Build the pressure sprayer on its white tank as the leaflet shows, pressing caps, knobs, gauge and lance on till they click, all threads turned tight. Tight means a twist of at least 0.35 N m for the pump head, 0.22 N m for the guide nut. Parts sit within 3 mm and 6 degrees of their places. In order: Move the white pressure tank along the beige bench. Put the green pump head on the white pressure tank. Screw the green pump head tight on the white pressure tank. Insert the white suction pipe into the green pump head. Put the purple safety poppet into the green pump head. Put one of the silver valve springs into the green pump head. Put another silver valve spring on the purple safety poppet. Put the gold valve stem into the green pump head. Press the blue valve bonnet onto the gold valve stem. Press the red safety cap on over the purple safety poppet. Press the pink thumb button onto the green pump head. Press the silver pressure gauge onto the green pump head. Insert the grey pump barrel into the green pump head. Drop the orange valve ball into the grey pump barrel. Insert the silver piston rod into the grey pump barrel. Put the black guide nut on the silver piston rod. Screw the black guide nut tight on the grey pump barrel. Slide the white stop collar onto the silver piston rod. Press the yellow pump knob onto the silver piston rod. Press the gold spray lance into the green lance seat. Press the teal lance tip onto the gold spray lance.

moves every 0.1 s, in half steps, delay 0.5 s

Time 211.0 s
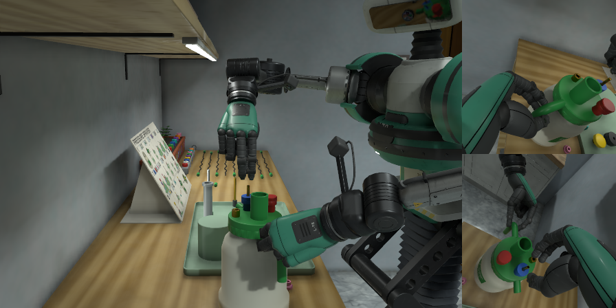C512 R509549451501600501491501400021t515528624i524565625m507564625r490541566l479539559e527506558 L522575420491559581596483523011t516466624i524440625m508440626r490457556l478458551e624512359

Rt500503500i500496500m500495500
Rt500504500i500495500m500495500
Rt500504500i500495500m500496500
Rt500504500i500495500 Lm495519490
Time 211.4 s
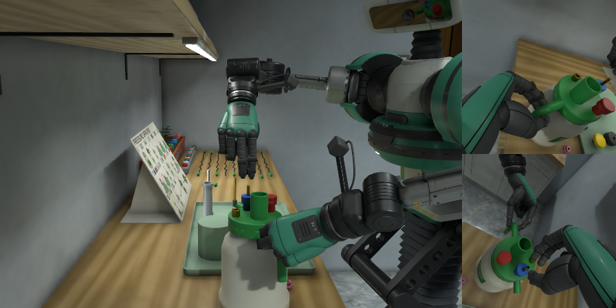C512 R509549451501600501491501400012t515532624i524560625m507558625r490540566l479539560e527506558 L522575420491559581596483523010t516466624i524440625m510441625r490457556l478458551e624512359

Rt500504500i500496500
Rt500504500
R501500498499500502500t500504500
R502504496t501506498i499496499m499496498r500500499
